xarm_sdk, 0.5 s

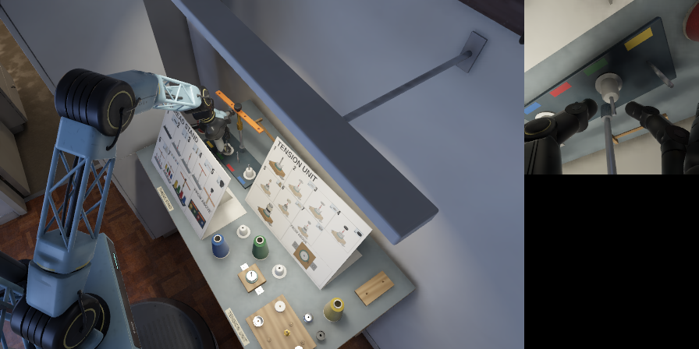R 663 486 897, 31 1 -95, 39 91 13, 38, tips 0 -32 175, 30 121 160, 0 30 178, -30 124 157. Base. Camera 419 -375 1982, 23 51 -83, 90 -44 -2
arm.set_servo_cartesian([662.7, 485.6, 897.4, 172.1, 16.0, 154.7])
arm.set_gripper_position(213)
arm.move_thumb(0.0, -31.8, 175.4)
arm.move_index(30.3, 120.9, 160.4)
arm.move_middle(0.0, 29.6, 178.0)
arm.move_ring(-30.3, 124.1, 156.9)
base.move(0.0, 0.0, 0.0)

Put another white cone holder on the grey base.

arm.set_servo_cartesian([670.9, 471.6, 942.7, 169.4, 22.8, 175.7])
arm.set_gripper_position(214)
arm.move_thumb(0.0, -31.4, 175.3)
arm.move_index(30.3, 123.0, 158.2)
arm.move_middle(0.0, 29.9, 178.0)
arm.move_ring(-30.3, 124.3, 156.4)
base.move(-0.1, 0.1, 0.0)
